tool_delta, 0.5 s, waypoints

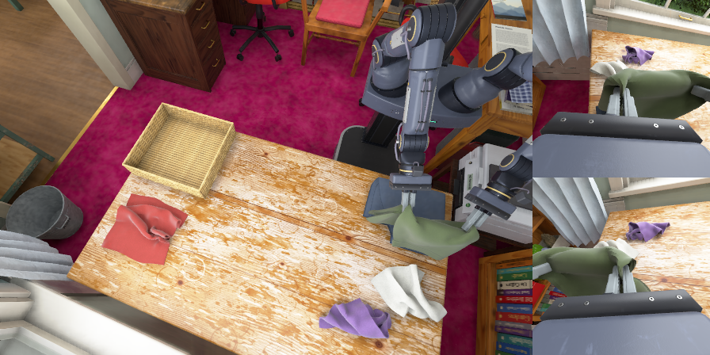R 427 836 251, 0 57 -82, -98 14 10, 5. L 604 837 193, -48 57 -66, -85 -14 50, 5. Base. Camera 1837, -4 91 41, 100 4 0

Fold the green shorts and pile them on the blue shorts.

R501504518500500500495 L502495517500500500499 B500500500
